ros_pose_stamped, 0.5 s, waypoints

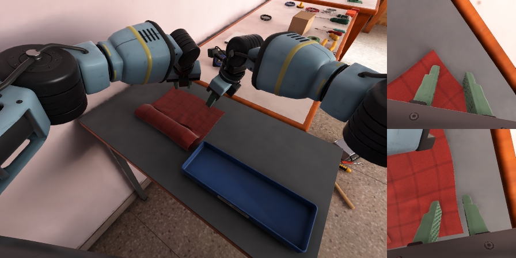R 686 11 35, 16 31 -94, 87 -50 -2, 32. L 756 130 34, 44 13 -89, 26 -97 -1, 36. Base. Head 8 50. Camera 212 11 441, 64 9 -77, 14 -99 0
right_pose: {position: {x: 0.6863, y: 0.0112, z: 0.0345}, orientation: {x: -0.852, y: -0.492, z: -0.150, w: 0.095}}
right_gripper: {position: 0.0324}
left_pose: {position: {x: 0.7562, y: 0.1301, z: 0.0336}, orientation: {x: -0.963, y: -0.126, z: -0.234, w: 0.035}}
left_gripper: {position: 0.0359}
base: {forward: 0.0000, left: 0.0000, turn_left: 0.000}
head: {pan: 0.143, tilt: 0.874}

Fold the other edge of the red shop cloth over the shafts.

right_pose: {position: {x: 0.6837, y: 0.0105, z: 0.0108}, orientation: {x: -0.853, y: -0.492, z: -0.150, w: 0.095}}
left_pose: {position: {x: 0.7543, y: 0.1296, z: 0.0102}, orientation: {x: -0.963, y: -0.127, z: -0.236, w: 0.035}}
left_gripper: {position: 0.0329}
